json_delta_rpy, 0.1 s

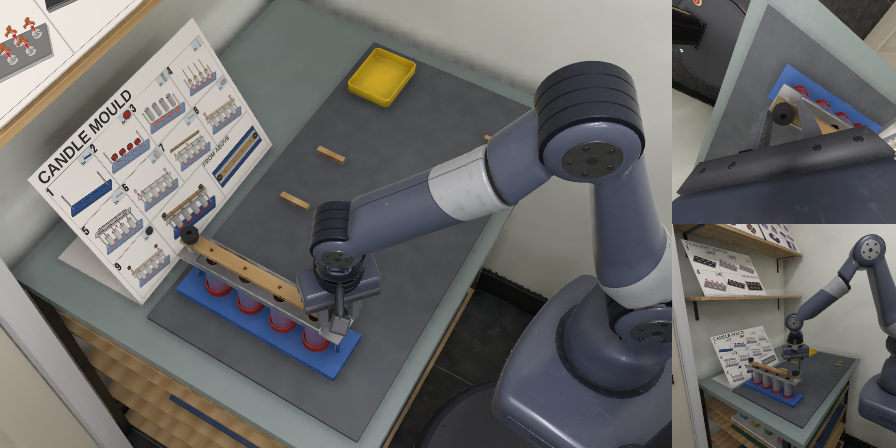R 409 228 155, 0 -1 -100, 56 83 -1, 37. Base. Camera 102 642 1166, 34 -44 -83, -79 -62 1

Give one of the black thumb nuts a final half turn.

{"arm": {"rotation": {"roll": 0.1, "pitch": 0.0, "yaw": 11.3}}}
